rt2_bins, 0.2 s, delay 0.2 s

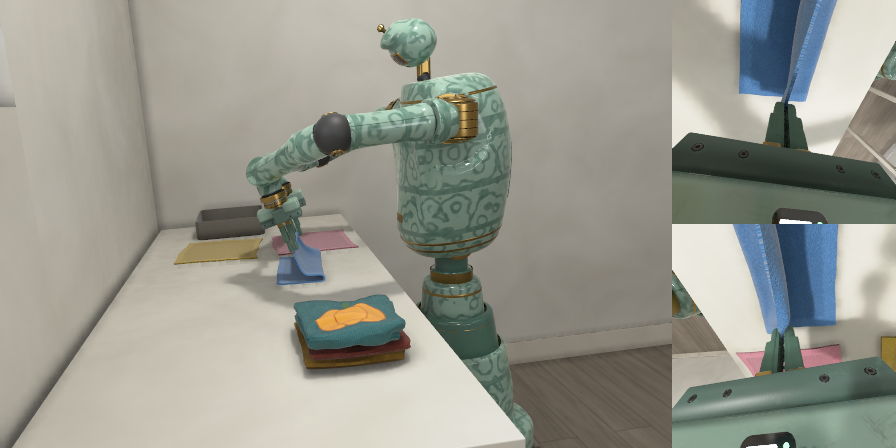R 444 -106 891, -28 0 -96, 96 -7 -28, 4. L 471 95 901, -28 3 -96, -95 8 29, 3. Base. Camera 548 1587 1282, -13 -97 -22, -99 14 -6

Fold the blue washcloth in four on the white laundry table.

0 136 128 116 128 135 127 255 138 128 114 129 135 126 242 128 128 128
